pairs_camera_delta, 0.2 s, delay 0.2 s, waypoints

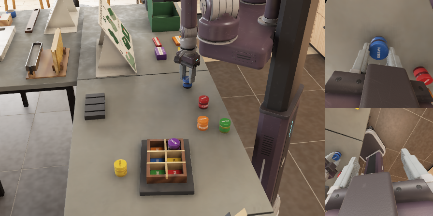R 268 -467 1732, 2 82 58, 79 -36 49, 94. L 110 -132 1671, 1 81 58, 72 39 -56, 40. Base. Camera 1707, -1 -81 -58

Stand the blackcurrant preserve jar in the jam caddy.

R: position x=+0 y=+0 z=+0 rotation rx=+0.1 ry=+0.0 rz=+0.0 | L: position x=+0 y=-36 z=-26 rotation rx=-0.1 ry=-0.1 rz=+0.0 grip=-10 | base forward=+0 left=+0 turn_left=+0.0
